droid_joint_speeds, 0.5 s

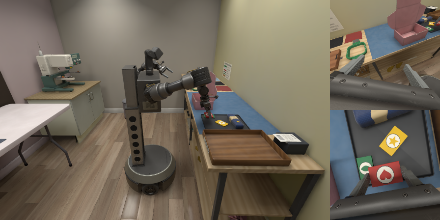R joints 121 34 -116 125 -70 -1 4, 505 -245 67, 31 -3 -95, -11 -99 0, 84. L joints 106 130 -54 142 -61 34 -95, 261 472 233, 80 -34 -50, -52 -79 -31, 110. Torso joints 587. Base. Camera 100 -1305 615, 5 90 -42, 100 -6 -2

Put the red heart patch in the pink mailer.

[0.01, -0.21, 0.13, -0.16, 0.15, 0.15, -0.58, 0.26, 0.00, 0.00, -0.01, 0.00, 0.00, 0.00, 0.00, 0.00, 0.002, 0.000, 0.000, 0.000]
